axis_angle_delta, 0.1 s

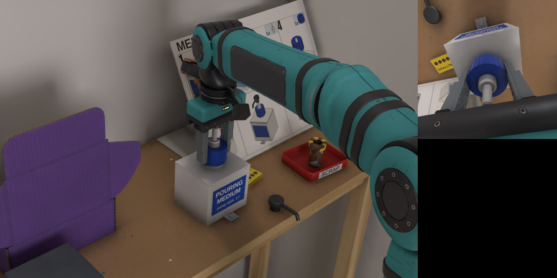R 626 -306 929, 0 0 -100, 17 99 0, 51. Camera 20 561 1639, 49 -68 -54, -79 -61 5

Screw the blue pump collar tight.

position: 0.1 0.0 0.0; rotation: 0.00 0.00 -1.00 35.0; gripper: 4.0
